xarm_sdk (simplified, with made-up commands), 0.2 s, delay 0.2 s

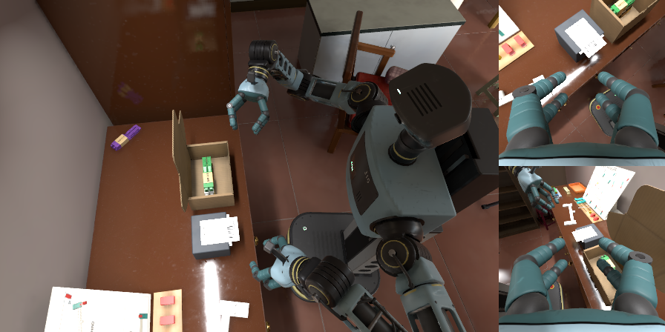R 443 -111 262, 22 89 -41, 97 -25 -2, 46, tips 19 -31 131, 19 31 131, -19 31 131, -19 -31 131. L 384 233 182, 48 -36 -80, -54 -84 5, 44, tips 19 30 131, 19 -30 131, -19 -31 131, -19 30 132. Base. Camera 422 415 944, 1 -50 -86, -100 -2 0
right.set_servo_cartesian([443.3, -110.9, 261.6, -177.7, -65.9, 73.6])
right.set_gripper_position(351)
right.move_thumb(18.6, -31.0, 130.9)
right.move_index(18.6, 31.3, 130.8)
right.move_middle(-18.6, 31.3, 130.8)
right.move_ring(-18.6, -31.3, 130.8)
left.set_servo_cartesian([384.1, 232.7, 182.3, 176.2, -36.9, -30.5])
left.set_gripper_position(333)
left.move_thumb(18.9, 30.1, 130.8)
left.move_index(18.6, -29.8, 130.8)
left.move_middle(-18.6, -30.5, 131.3)
left.move_ring(-18.6, 30.2, 131.5)
base.move(0.0, 0.0, 0.0)

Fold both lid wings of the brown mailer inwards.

right.set_servo_cartesian([443.4, -111.2, 261.6, -177.8, -65.9, 73.7])
right.set_gripper_position(355)
right.move_thumb(18.6, -31.3, 130.5)
right.move_index(18.6, 32.1, 130.7)
right.move_middle(-18.6, 32.1, 130.7)
right.move_ring(-18.6, -32.1, 130.7)
left.set_servo_cartesian([384.2, 232.4, 182.3, 176.2, -36.9, -30.5])
left.set_gripper_position(335)
left.move_thumb(18.9, 29.9, 130.8)
left.move_index(18.6, -30.1, 130.8)
left.move_middle(-18.6, -30.4, 131.3)
left.move_ring(-18.6, 30.4, 131.6)
base.move(1.2, -21.2, 6.3)
